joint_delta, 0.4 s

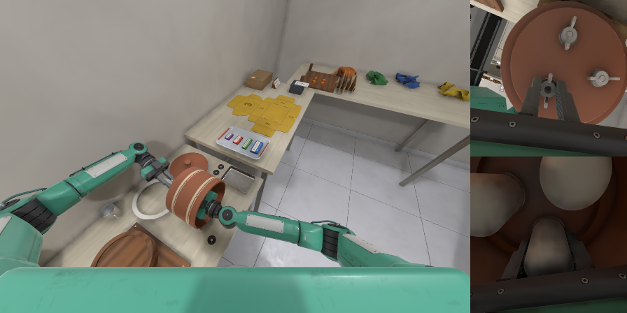R joints 29 15 -80 97 113 18 74, 464 206 168, 50 86 0, -79 46 -41, 49. L joints 47 50 -63 75 129 -96 84, 508 283 168, -51 -75 -42, 86 -47 -21, 21. Torso joints 699. Base. Head 0 48. Camera 135 2 768, 67 0 -75, 0 -100 0

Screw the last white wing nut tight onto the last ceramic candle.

R500498500498501504498490 L496495504496501499488479 B500500500
